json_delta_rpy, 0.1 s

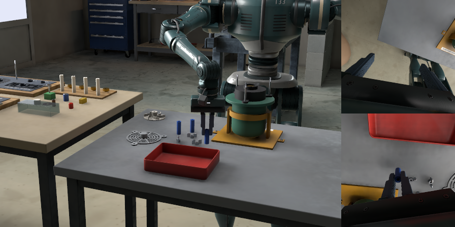R 567 -138 70, -1 0 -100, 21 -98 0, 14. L 299 373 310, 0 0 -100, 0 -100 0, 110. Base. Camera 2080 114 599, -93 -23 -29, -24 97 0

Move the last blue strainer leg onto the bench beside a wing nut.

{"right": {"position": {"x": 0.3, "y": -0.3, "z": -7.1}, "grip": 0.00}}
